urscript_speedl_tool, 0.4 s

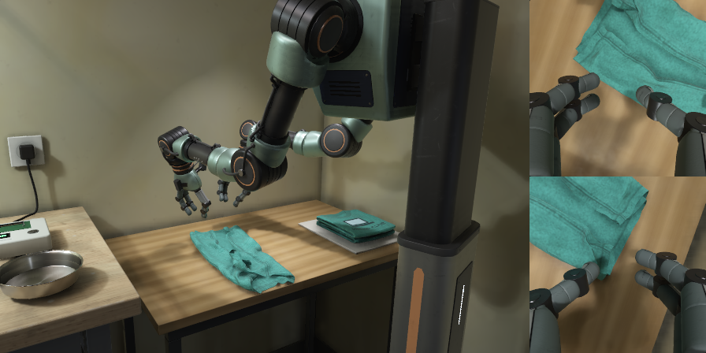R -110 408 1326, -32 93 -20, -79 -14 60, 35, tips 0 -27 146, 12 25 147, -12 25 147. L -198 403 1189, 17 93 32, 80 6 -60, 35, tips 0 27 145, 12 -25 146, -12 -26 146. Base. Camera 520, 0 24 97, 100 -1 0

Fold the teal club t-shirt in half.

speedl(in_tool([-0.002, 0.006, -0.021, 0.04, -0.04, 0.17]), a=5) # right
rq_move(184) # right
set_thumb([0.000, 0.000, 0.000]) # right
set_index([0.000, 0.000, 0.000]) # right
set_middle([0.000, 0.000, 0.000]) # right
speedl(in_tool([0.015, -0.056, 0.003, 0.03, -0.04, 0.18]), a=5) # left
rq_move(183) # left
set_thumb([0.000, 0.000, 0.000]) # left
set_index([0.000, 0.000, 0.000]) # left
set_middle([0.000, 0.000, 0.000]) # left
set_base([0.000, 0.000, 0.000])
